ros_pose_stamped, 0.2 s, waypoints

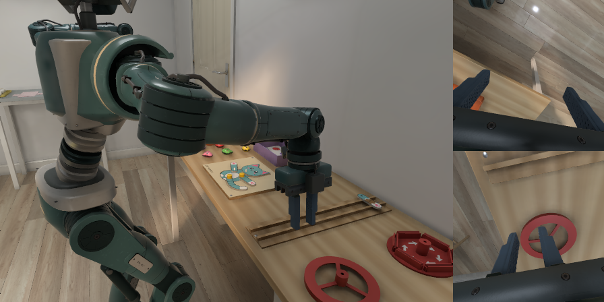R 242 -543 101, -5 -15 -99, 97 -26 -1, 30. L 309 460 267, 0 0 -100, 0 100 0, 110. Base. Camera -223 -841 469, 60 71 -37, 77 -64 1
right_pose: {position: {x: 0.2418, y: -0.5434, z: 0.1010}, orientation: {x: 0.790, y: 0.609, z: -0.066, w: 0.044}}
right_gripper: {position: 0.0303}
left_pose: {position: {x: 0.3086, y: 0.4602, z: 0.2669}, orientation: {x: 0.000, y: 1.000, z: 0.000, w: 0.000}}
left_gripper: {position: 0.1100}
base: {forward: 0.0000, left: 0.0000, turn_left: 0.000}

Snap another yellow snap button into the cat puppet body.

right_pose: {position: {x: 0.2128, y: -0.6367, z: 0.1029}, orientation: {x: 0.789, y: 0.608, z: -0.075, w: 0.054}}
left_pose: {position: {x: 0.3086, y: 0.4601, z: 0.2671}, orientation: {x: 0.000, y: 1.000, z: 0.000, w: 0.000}}
base: {forward: 0.0003, left: 0.0005, turn_left: 0.001}
